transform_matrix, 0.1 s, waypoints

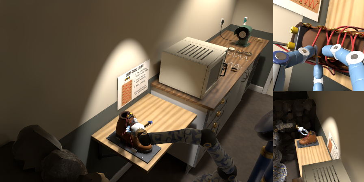R 678 55 1001, 67 -65 -36, -22 29 -93, 25, tips 0 -16 147, 14 8 147, -26 15 147. Base. Camera 128 1117 2038, 38 -75 -54, -88 -48 5
matrix: -0.712 -0.225 0.666 0.678 -0.701 0.291 -0.651 0.055 -0.047 -0.930 -0.365 1.001; gripper: 0.025; thumb: 0.000 -0.016 0.147; index: 0.014 0.008 0.147; middle: -0.026 0.015 0.147
base: 0.000 0.000 0.000

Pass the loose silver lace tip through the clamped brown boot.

matrix: -0.626 -0.274 0.730 0.680 -0.773 0.343 -0.534 0.051 -0.104 -0.898 -0.427 1.000; thumb: 0.000 -0.015 0.147
